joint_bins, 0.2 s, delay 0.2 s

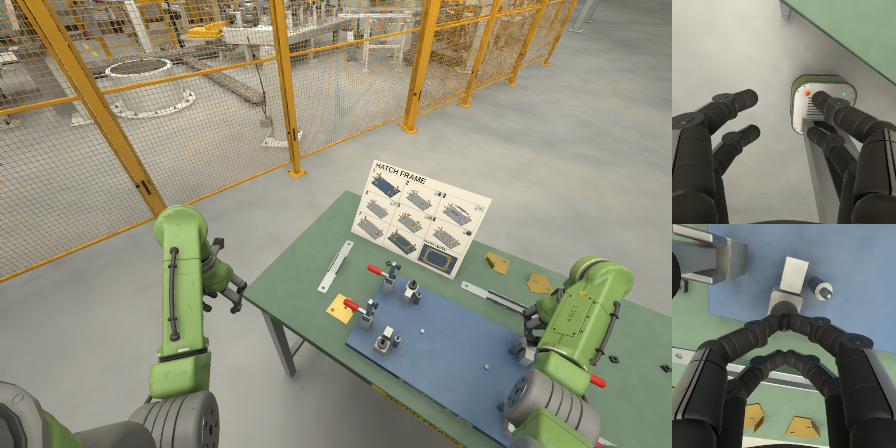R joints 39 16 31 57 132 131 18, 470 -513 952, 0 0 -100, 25 97 0, 5, tips 19 -9 147, 18 11 147, -18 6 145, -18 -5 146. L joints 16 -31 95 53 69 -158 143, 437 297 1081, 0 0 -100, 0 -100 0, 46, tips 18 31 147, 18 -31 147, -18 -31 147, -18 31 147. Torso joints 828. Base. Camera 115 4 1678, 71 5 -70, 6 -100 0

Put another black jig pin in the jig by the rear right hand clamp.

128 128 126 128 130 124 130 0 128 128 128 128 128 128 128 128 128 128 128 128 128 128 128 128 128 128 128 94 128 128 128 128 128 128 128 128 128 128 128 128 128 128 128 128
